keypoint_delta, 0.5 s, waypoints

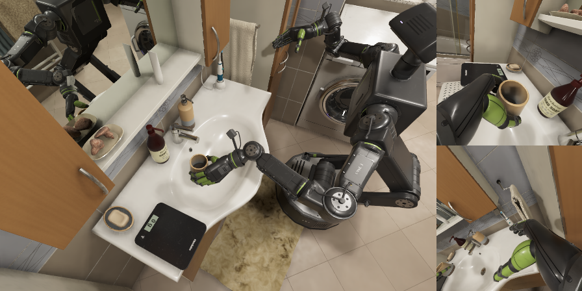R 293 608 953, -62 40 -68, -71 11 70, 96, tips 15 -12 123, 21 106 124, 4 106 125, -13 107 122, -28 104 102. L -87 761 424, -69 58 43, 53 1 85, 65, tips 15 -7 125, 21 -85 125, 4 -89 125, -13 -88 122, -28 -84 109. Camera 884, -1 83 56, 100 2 0

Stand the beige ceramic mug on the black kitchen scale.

R500500500500500500500500500 L442518347452502441506501450t502466494i500521497m500507499r501506500l500499500
